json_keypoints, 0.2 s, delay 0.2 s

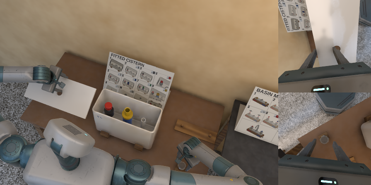R 330 -463 97, -1 1 -100, 73 68 0, 74. L 537 261 335, 42 -6 -91, -89 14 -43, 68. Base. Camera -211 -263 1643, 52 7 -85, 20 -98 4
{"right": {"points": [330.6, -463.5, 217.2, 295.9, -494.9, 97.2, 364.1, -430.9, 97.1]}, "left": {"points": [486.9, 268.6, 443.8, 497.9, 267.4, 316.4, 576.9, 255.0, 354.0]}, "base": [0.0, 0.0, 0.000]}

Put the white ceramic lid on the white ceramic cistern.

{"right": {"points": [330.3, -464.2, 216.7, 295.6, -495.3, 96.6, 363.9, -431.3, 96.8]}, "left": {"points": [485.1, 174.0, 490.6, 500.6, 171.9, 365.8, 568.5, 160.6, 397.4]}, "base": [0.0, 0.1, 0.000]}
